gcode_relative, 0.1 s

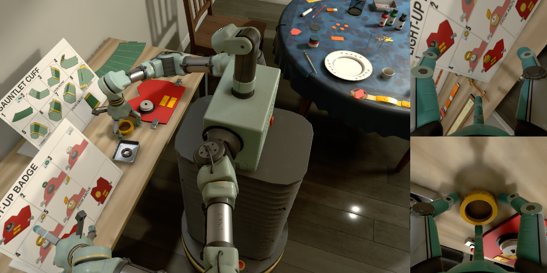R 502 -10 815, 0 0 -100, 8 -100 0, 82, tips 0 -49 147, 42 24 147, -42 25 147. L 370 535 986, 71 -23 -66, -49 -84 -24, 142, tips 0 82 147, 71 -41 147, -71 -41 147. Base. Camera -113 730 1876, 21 -59 -78, -95 -32 -1

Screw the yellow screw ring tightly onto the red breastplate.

T1 G91 G1 X0.0 Y0.0 Z0.0 A0.0 B0.0 C0.0 S70.7
T1 M100 (thumb) 0.0 5.4 -3.5
T1 M100 (index) -4.5 -2.4 -3.5
T1 M100 (middle) 4.5 -2.9 -3.5
